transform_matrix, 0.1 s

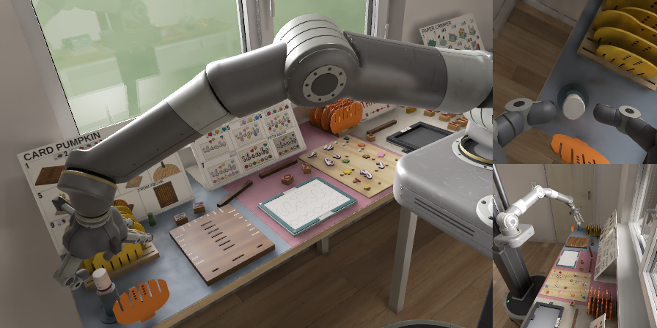R 418 727 138, 35 18 -92, 47 -88 0, 41, tips 0 -33 158, 30 122 159, 0 31 160, -30 122 160. Base. Camera -277 681 701, 78 -37 -51, -48 -87 -10
matrix: 0.813 0.468 0.346 0.418 0.431 -0.884 0.184 0.727 0.392 0.000 -0.920 0.138; gripper: 0.041; thumb: 0.000 -0.033 0.158; index: 0.030 0.122 0.159; middle: 0.000 0.031 0.160; ring: -0.030 0.122 0.160
base: 0.000 0.000 0.000

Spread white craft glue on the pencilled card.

matrix: 0.813 0.469 0.345 0.420 0.431 -0.883 0.185 0.726 0.392 -0.001 -0.920 0.110; index: 0.030 0.125 0.157; ring: -0.030 0.126 0.156
